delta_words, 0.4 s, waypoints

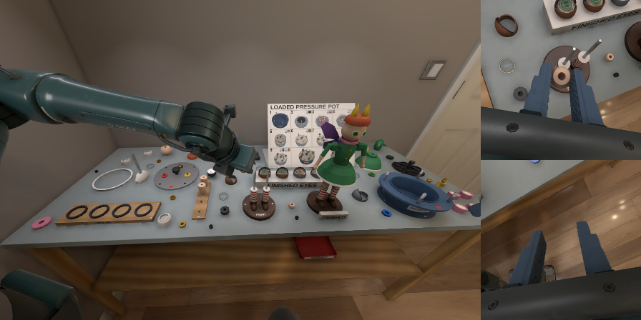R 501 260 212, 6 95 30, 98 1 -22, 35. L 7 248 351, 31 76 57, 88 0 -47, 21. Base. Camera 1200, 0 54 84, 100 0 0

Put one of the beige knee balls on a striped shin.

R up 1 tipaway 0 L left 1 tipaway 0 close 20 B493480500
